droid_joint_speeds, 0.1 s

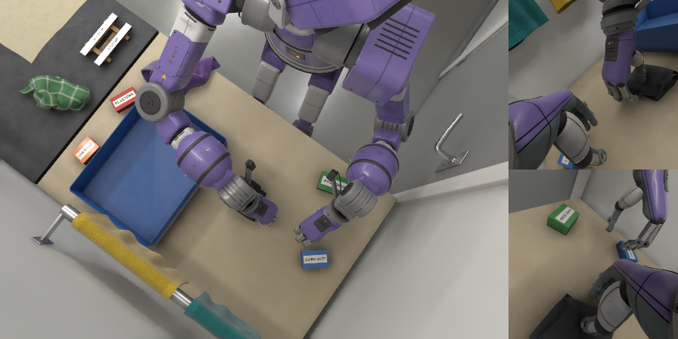R joints 77 14 -81 87 65 -65 -17, 418 82 35, 0 -22 -97, 6 97 -22, 36, tips 15 22 124, 21 72 125, 4 72 125, -12 72 121. L joints 16 23 7 126 37 -87 -13, 404 232 83, 0 0 -100, -91 42 0, 40, tips 15 -19 124, 21 -75 125, 4 -75 125, -12 -75 122. Torso joints 482. Base. Camera 498 108 1302, -13 -7 -99, -44 90 0

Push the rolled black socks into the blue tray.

[-0.17, 0.20, 0.17, 0.14, 0.12, 0.37, -0.26, 0.61, 0.008, -0.019, 0.000, 0.000, 0.019, 0.000, 0.000, 0.019, 0.000, 0.000, 0.019, 0.000, 0.00, 0.00, 0.00, 0.00, 0.00, 0.00, 0.00, 0.58, 0.000, 0.000, 0.000, 0.000, 0.000, 0.000, 0.000, 0.000, 0.000, 0.000, 0.000, 0.000, 0.000, 0.000, 0.000, 0.00]
